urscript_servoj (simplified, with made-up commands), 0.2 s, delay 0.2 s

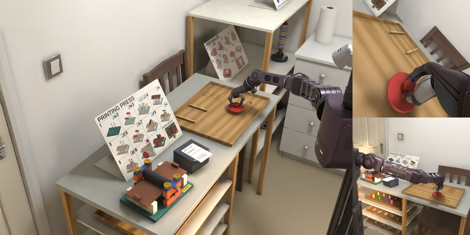R joints -5 70 9 46 97 -48 -41, 349 -668 46, 0 0 -100, 97 -25 0, 24, tips 13 20 104, 20 57 105, 6 58 105, -9 36 47, -18 35 43. Torso joints 634. Base. Camera 577 1159 1153, 4 -83 -55, -100 -5 0
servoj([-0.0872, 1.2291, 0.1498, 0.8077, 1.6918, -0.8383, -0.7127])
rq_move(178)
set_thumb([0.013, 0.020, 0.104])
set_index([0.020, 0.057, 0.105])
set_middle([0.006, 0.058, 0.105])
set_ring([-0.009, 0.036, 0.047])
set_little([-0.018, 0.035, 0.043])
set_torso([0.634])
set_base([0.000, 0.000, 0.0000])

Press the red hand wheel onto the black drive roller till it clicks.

servoj([-0.3622, 1.1808, 0.4983, 1.1172, 1.4604, -0.8748, -0.4910])
rq_move(224)
set_thumb([0.016, 0.048, 0.094])
set_index([0.018, 0.042, 0.100])
set_middle([0.005, 0.043, 0.099])
set_torso([0.633])
set_base([0.000, 0.000, 0.0003])
